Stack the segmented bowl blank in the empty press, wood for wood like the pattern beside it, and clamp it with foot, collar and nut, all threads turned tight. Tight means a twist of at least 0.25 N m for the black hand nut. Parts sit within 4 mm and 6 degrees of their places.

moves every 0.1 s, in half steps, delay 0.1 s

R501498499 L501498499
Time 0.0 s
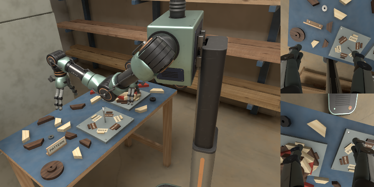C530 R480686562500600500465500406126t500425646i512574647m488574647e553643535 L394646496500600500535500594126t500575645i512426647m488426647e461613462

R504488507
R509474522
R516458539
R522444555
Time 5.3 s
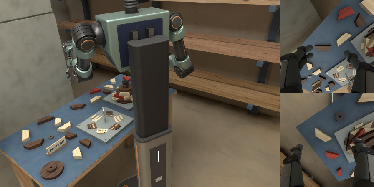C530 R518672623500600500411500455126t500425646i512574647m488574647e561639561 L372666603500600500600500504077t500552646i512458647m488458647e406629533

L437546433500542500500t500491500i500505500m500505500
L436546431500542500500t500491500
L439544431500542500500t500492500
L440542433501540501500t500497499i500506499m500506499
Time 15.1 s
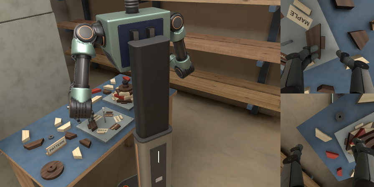C530 R518672623500600500411500455126t500425646i512574647m488574647e561639562 L396700523500600500408500461047t500533646i512468647m488468647e417627447

L378494483
L376496482
L378498480
L377500479500498500500t500504500i500496500m500496500
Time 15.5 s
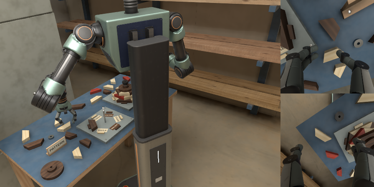C530 R518672623500600500411500455126t500425646i512574647m488574647e561639562 L369699519500600499408500461047t500533646i512468647m488468647e387611448

L374502479
L375504477
L378504478501500501500
L377502479
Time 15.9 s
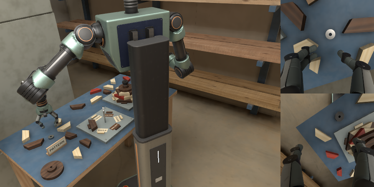C530 R518672623500600500411500455126t500425646i512574647m488574647e561639562 L341700515501600500408501460054t500536646i512465647m488465647e377606454

L377502479
L388504479500498503500
L403502485
L431502489499500501500
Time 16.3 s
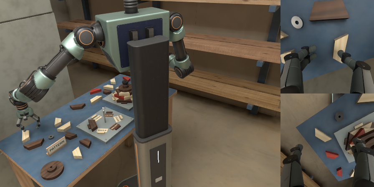C530 R518672623500600500411500455126t500425646i512574647m488574647e561639561 L315701511501600500409501459055t500536646i512465647m488465647e373611467

L458502492
L479500495
hold
hold
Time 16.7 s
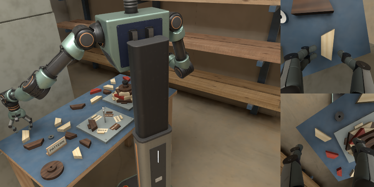C530 R518672623500600500411500455126t500425646i512574647m488574647e561639561 L309702510501600500409501459055t500536646i512465647m488465647e372612473

hold
hold
hold
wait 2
L504494499
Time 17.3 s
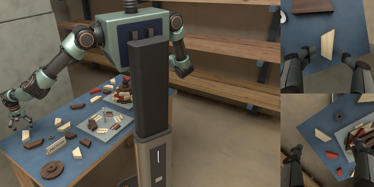C530 R518672623500600500411500455126t500425646i512574647m488574647e561639561 L309702510500600500409500459055t500536646i512465647m488465647e372612473

hold
L501496499
hold
hold
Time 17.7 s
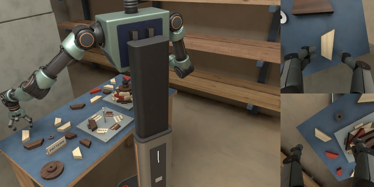C530 R518672623500600500411500455126t500425646i512574647m488574647e561639561 L309701510500600500409500459055t500536646i512465647m488465647e372612473

L504510499
L503524497
L503538497
L503542497t500496500i500504500m500504500
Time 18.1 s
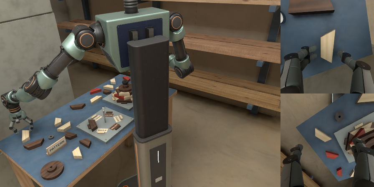C530 R518672623500600500411500455126t500425646i512574647m488574647e561639561 L309707510501600500409500459055t500536646i512465647m488465647e373615477

L503532497t500492500i500507500m500507500
L503518500t500496499i500503499m500503499
L503508500t500497500i500503500m500503500
Lt500495500i500505500m500505500
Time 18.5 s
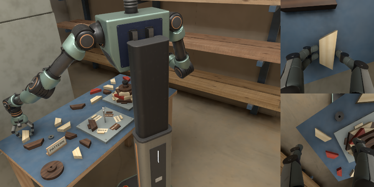C530 R518672623500600500411500455126t500425646i512574647m488574647e561639561 L309712510500600500409500459045t500531645i512469646m488469646e374617482

Lt500496500i500504500
Lt500496500i500505500m500505500
Li500502500m500501500
Lt500494499i500504499m500503499
L501494499t500491497i500506498m500506498
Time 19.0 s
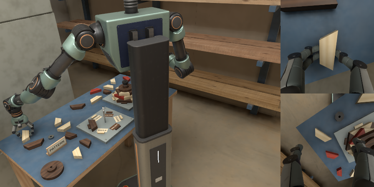C530 R518672623500600500411500455126t500425646i512574647m488574647e561639561 L309712510500600500409500459038t500528646i512473647m488473647e374617481

L501486499
L501476499t500491498i500507499m500507499
L501464499
L504454499
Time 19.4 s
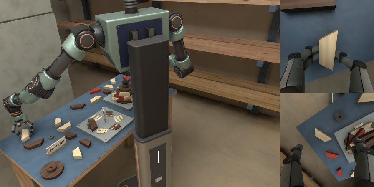C530 R518672623500600500411500455126t500425646i512574647m488574647e561639561 L309709510500600500409500459036t500526645i512473646m488474646e373615477

L504460499
L504474499
L503486500
hold
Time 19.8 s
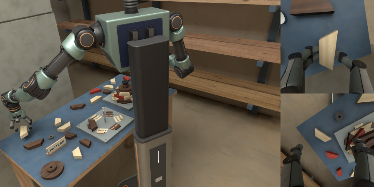C530 R518672623500600500411500455126t500425646i512574647m488574647e561639561 L309702510500600500409500459036t500526645i512474647m488474647e372612473

Lt500492498i500506498
Lm500506498
Lt500493498 B499499501
Lt500492498 B498493511
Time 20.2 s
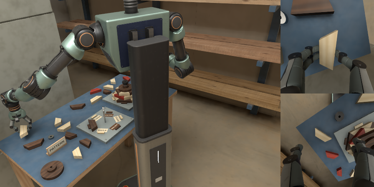C530 R518672623500600500411500455126t500425646i512574647m488574647e561639561 L309702510500600500409500459036t500526645i512474646m488474647e372612473

B497483528
Lt500491498i500507499m500507499 B496474544
B496469552
B496469550
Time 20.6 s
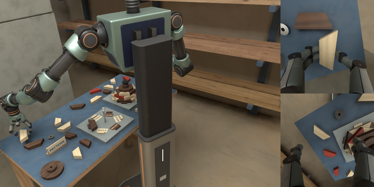C530 R513672627500600500416500446126t500425646i512574647m488574647e564639573 L317703494501600500413500450036t500526645i512474646m488474646e387612461

B496476539
B497487523
Lt500492498i500506499m500506499
Lt500493498
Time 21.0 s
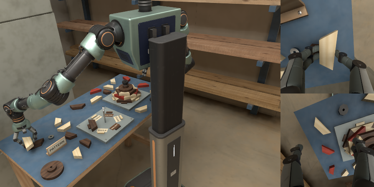C530 R512673632500600499422499438126t500425646i512574647m488574647e565639580 L330701480500600500419500442036t500526646i512474647m488474647e398612456

hold
hold
Lt500494498i500505498m500505498
hold
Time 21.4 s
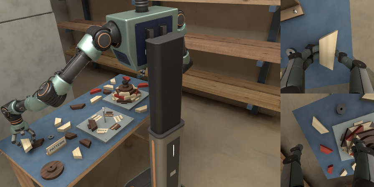C530 R509672631500600500421500438126t500425646i512574647m488574647e565639580 L327703479501600500419501442036t500526646i512473647m488474647e397612455

Li500505499
Lt500492498i500506499m500506499
Lt500491498
hold
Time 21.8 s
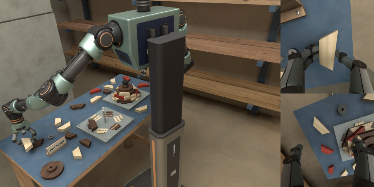C530 R510672632500600500421500438126t500425646i512574647m488574647e565639580 L328702480500600500419500442036t500527645i512474647m488474646e397612456

L513494502500498500500m500507499
L531486507500496500500i500507498m500507498
L554478516500492500500
L581472524501486501500
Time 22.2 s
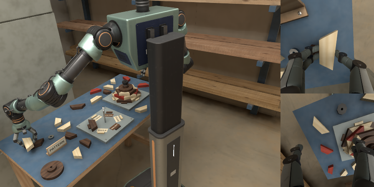C530 R510672632500600500421500438126t500425646i512574647m488574647e565639580 L332701481500600500420500440036t500526645i512474647m488474647e399610449

L603470531501480501500
L616470536500474500500
L624474540500470497500
L631480541500466497500
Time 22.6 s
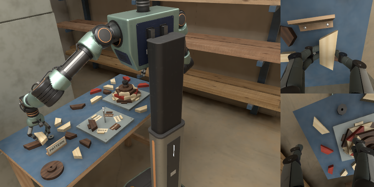C530 R510672631500600500421500438126t500425646i512574647m488574647e565639580 L354695488499600499431499428035t500526645i512474646m488474646e400595435

L631486541501464499500
L632494540501464499500
L632502537501464499500
L623510535501466499500
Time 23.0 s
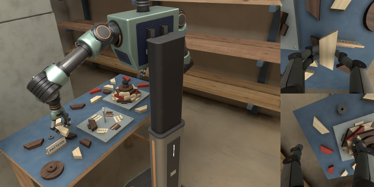C530 R510672632500600500421500438126t500425646i512574647m488574647e564639580 L383693497500600500452499412035t500526645i512474646m488474646e408598430

L613512533501468499500
L603514531500472500500
L597516531499476499500
L595516531499480499500
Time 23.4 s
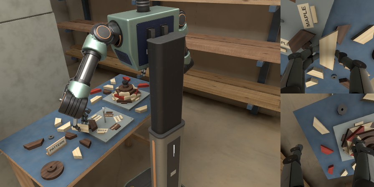C530 R510672631500600500421500438126t500425646i512574647m488574647e564639580 L407697503500600500474500404036t500527645i512474646m488474646e439620433

L593518529500482500500
L585516526500486500500
L564512518500490500500
L536506511
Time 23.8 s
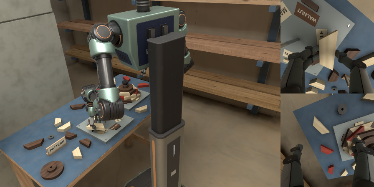C530 R510672632500600500421500438126t500425646i512574647m488574647e564639580 L426700509500600500486500401036t500526645i512474646m488474646e470628445

L514502504
hold
hold
hold
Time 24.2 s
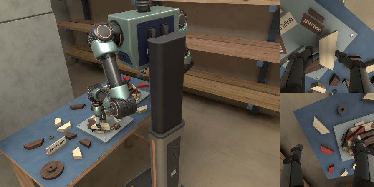C530 R510672632500600500421500438126t500425646i512574647m488574647e564639580 L429701510500600500487500401036t500526645i512474646m488474646e473628446

hold
hold
hold
L499500499
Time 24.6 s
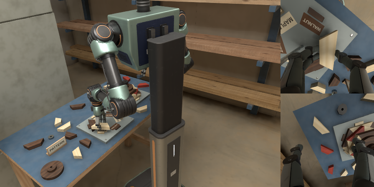C530 R510672632500600500421500438126t500425646i512574647m488574647e564639580 L429701510500600500487500401036t500527645i512474646m488474646e473628446

hold
L499500499
hold
hold
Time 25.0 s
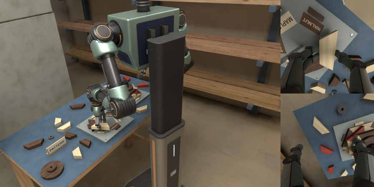C530 R510672632500600500421500438126t500425646i512574647m488574647e564639580 L428701510500600500487500401036t500527645i512474646m488474646e473628446

L499506499500498500500
L499514499
L498514504501498499500
L501512510
